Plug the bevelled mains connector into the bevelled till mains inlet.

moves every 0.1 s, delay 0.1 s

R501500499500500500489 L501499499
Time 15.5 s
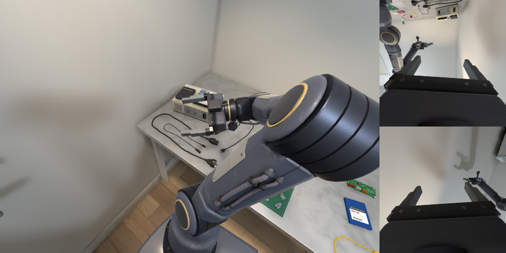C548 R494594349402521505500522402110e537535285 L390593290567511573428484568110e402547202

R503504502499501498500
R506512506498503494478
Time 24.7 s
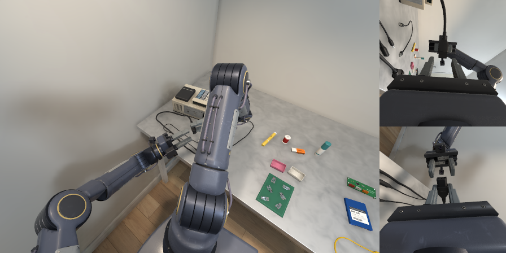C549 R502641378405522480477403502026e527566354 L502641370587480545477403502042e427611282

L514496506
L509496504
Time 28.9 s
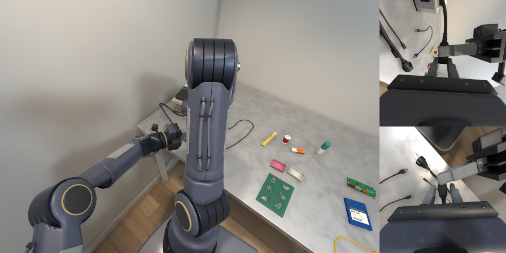C549 R504644378489596474403484481036e510541330 L507641373588517544514401510022e435592282

R500499499500500500464
hold
hold
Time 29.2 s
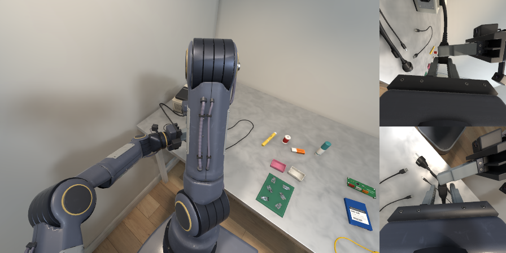C549 R504644378489596474403484481034e510541330 L507641373588517544514401510022e435592282

hold
hold
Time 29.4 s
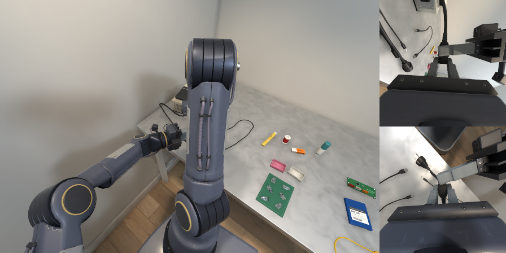C549 R504644378489596474403484481019e510541330 L507641373588517544514401510022e435592282

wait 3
L501499498501501500518
hold
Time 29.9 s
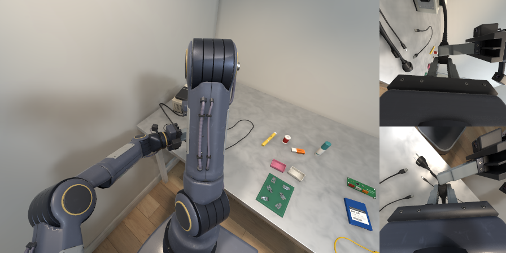C549 R504644378489596474403484482019e510541330 L507641373589517543514401509022e435593282

hold
L501499498500500500500
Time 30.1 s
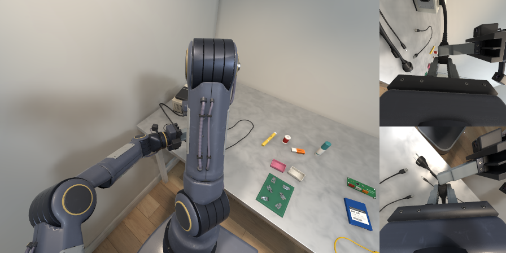C549 R504644378489596474403484481019e510541330 L507641373589516543514401509033e435593282

hold
L500499499
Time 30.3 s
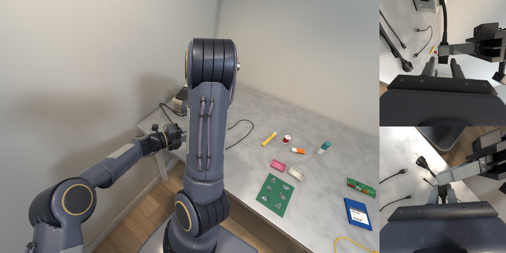C549 R504644378489596474403484481019e510541330 L507641373589517543514401509040e435592282

L496498497
R501500499500499500500 L490497493
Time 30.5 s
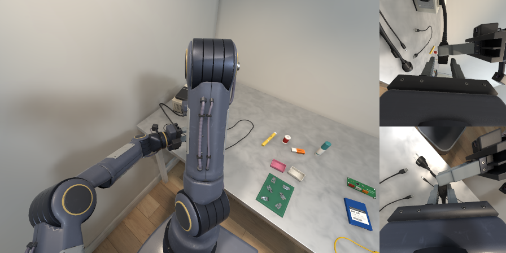C549 R503644378489596474403484481019e510541330 L506641372589517543514401509040e434592282

R502502501501495500500 L481494488e488488493
R503504504501490499500 L473489483
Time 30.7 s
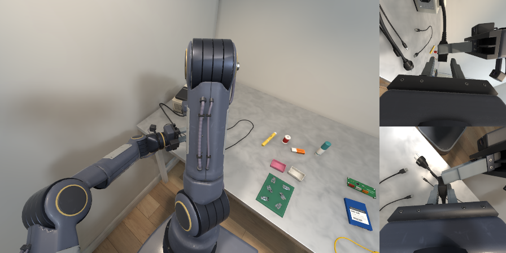C549 R504645379490596474404484478019e510541331 L502640370589517543514401509040e431590280

R505506507501485499500 L468483478
R506510510501479498500 L465479474
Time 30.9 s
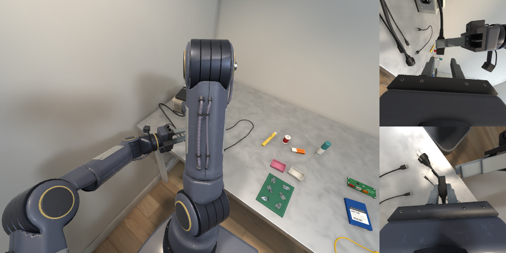C549 R505646380494596473407485468019e509543333 L495636366588516544514401509040e426585276

R507512513502475498500 L465475472
R507513514503473498500 L466473471
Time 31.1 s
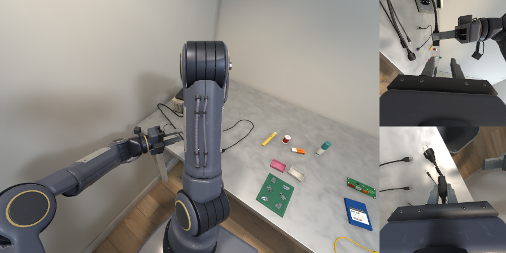C549 R506649383501596474414487450019e507545336 L487631360588516544514401509040e420578271

R508513514503473498500 L471476474
R508513515502472498500 L476480478
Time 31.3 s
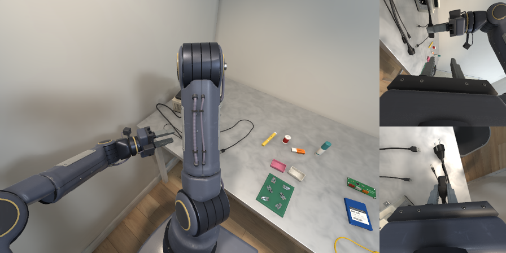C549 R508652387507597476426489433019e505547339 L481626355588516544514401509040e415573265

R508513516502472498500 L484486486
R507513515502472498500 L492492492
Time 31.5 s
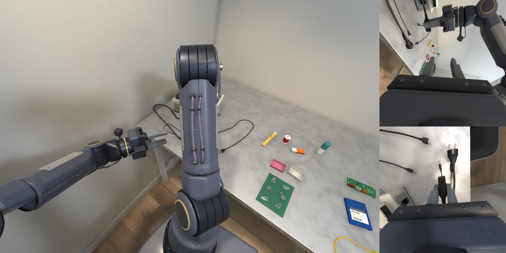C549 R510655391514597479442491419019e504549341 L477623352588517544514401509040e413570262

R507513516503472498500 L498496495
R507512516503473498500
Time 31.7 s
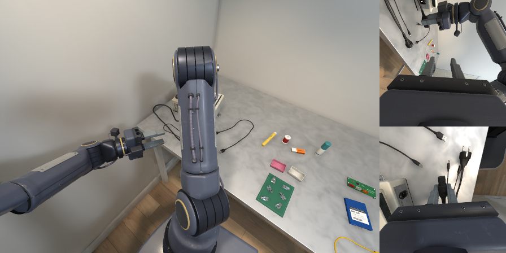C549 R511659394519597485461493408019e503551343 L476622351589517543514401509040e413569261

R507512516502472498500
R506512516502472498500 L500499499
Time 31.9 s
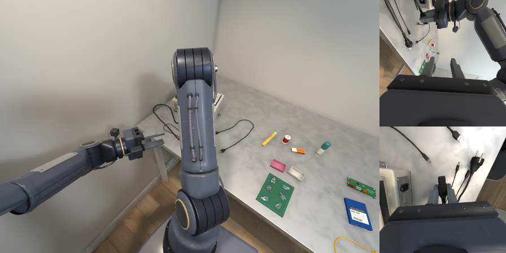C549 R513661398523597490481495402019e502552345 L476622351589517543514401509040e413569261

R505512515502473499500
R505510512501475500500
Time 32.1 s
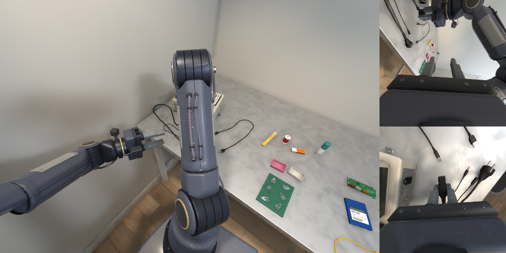C549 R514664402526597497501496400019e502554346 L476622351589517543514401509040e413569261

R504507511501477500500
R503504509500478501500
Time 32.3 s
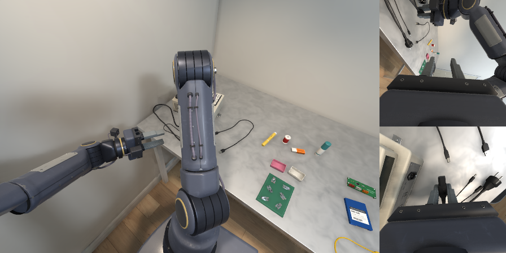C549 R515666404526597502519496402019e503554347 L476622351589517543514401509040e413569261

R502503507500479501500
R502502505500481502500
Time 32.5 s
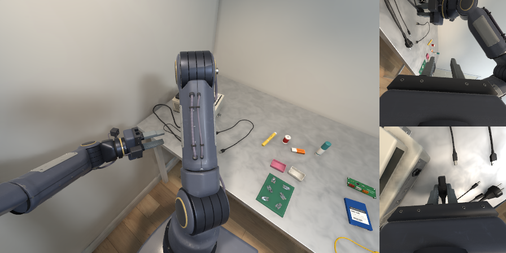C549 R515667406524597505534496406019e504555348 L476622351589517543514401509040e413569261

R502502505499481502500e513502502
R502501505498481502500
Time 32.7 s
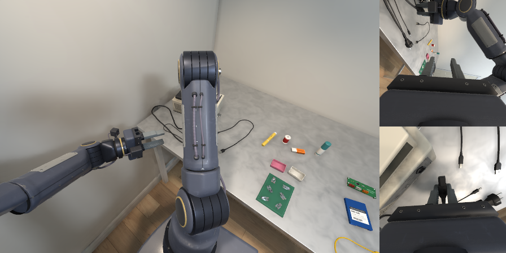C549 R516668408522597508548496412019e507555348 L476622351589517543514401509040e413569261

R502501505499481502500
R501501505499481502500
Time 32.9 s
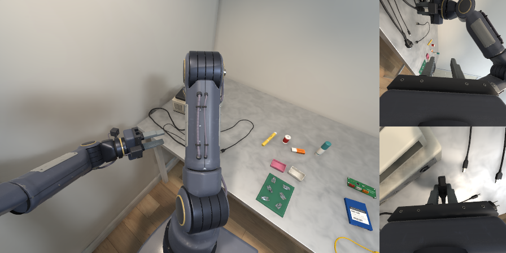C549 R516668409519598510560496420019e510555348 L476622351589517543514401509040e413569261

R502502505499481501500
R502502505499481501500
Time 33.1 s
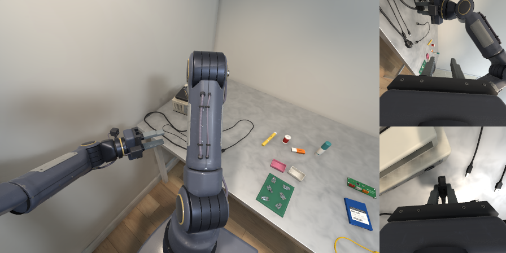C549 R516669410517598512571496430019e512555348 L476622351589517543514401509040e413569261

R501502504499482502500
R501501504499483502500
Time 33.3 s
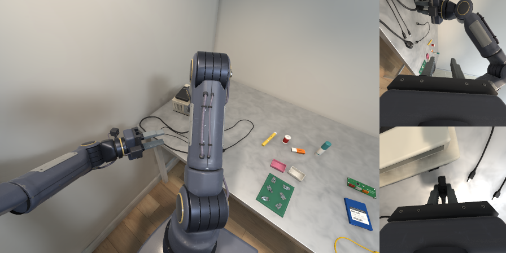C549 R517670412514598513580497441019e514556349 L476622351589517543514401509040e413569261

R501500503499486501500
R501500502499489501500
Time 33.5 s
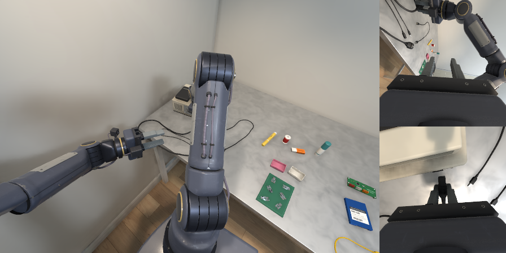C549 R517670413511598514586497450019e516557349 L476622351589517543514401509040e413569261

R501500500499493501500
hold
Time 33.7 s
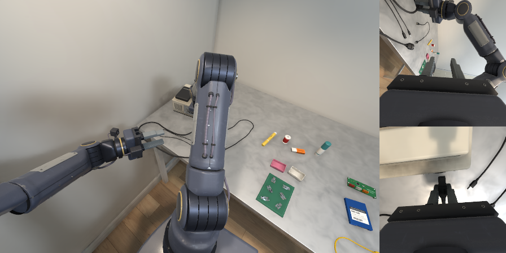C549 R517670413510599513589497455019e517557349 L476622351589517543514401509040e413569261

hold
hold
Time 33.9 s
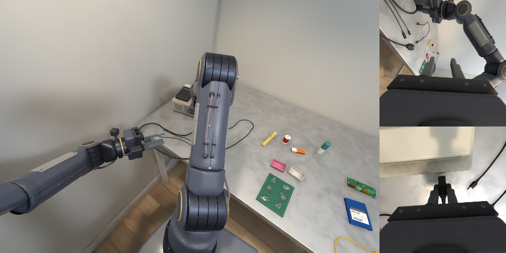C549 R517670413510599513589497455019e517557349 L476622351589517543514401509040e413569261

R501499501
R502499504
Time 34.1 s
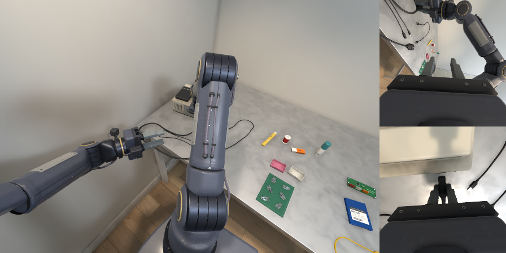C549 R517670413510599513589497455019e517557350 L476622351589517543514401509040e413569261

R503499505
R504498504
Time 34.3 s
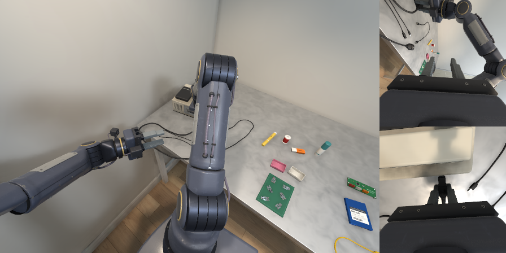C549 R517670415510599513589497455019e517558350 L476622351589517543514401509040e413569261

R503498504
R503499504
